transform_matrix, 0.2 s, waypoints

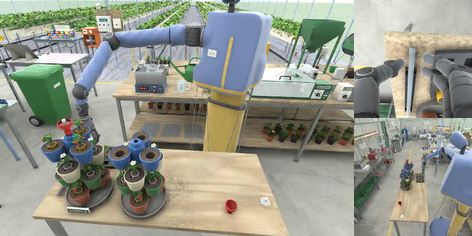R 805 -603 63, 12 6 -99, -48 87 0, 35, tips 0 -29 176, 15 28 178, -15 28 178. Base. Camera 1279 432 895, -70 -47 -54, -56 83 1
matrix: -0.866 -0.485 0.122 0.805 -0.480 0.875 0.065 -0.603 -0.138 -0.003 -0.990 0.063; gripper: 0.035; thumb: 0.000 -0.029 0.176; index: 0.015 0.028 0.178; middle: -0.015 0.028 0.178
base: 0.000 0.000 0.000

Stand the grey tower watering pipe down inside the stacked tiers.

matrix: -0.866 -0.485 0.122 0.805 -0.480 0.875 0.065 -0.603 -0.138 -0.002 -0.990 0.063; gripper: 0.023; thumb: 0.000 -0.021 0.174; index: 0.015 0.022 0.177; middle: -0.015 0.021 0.177
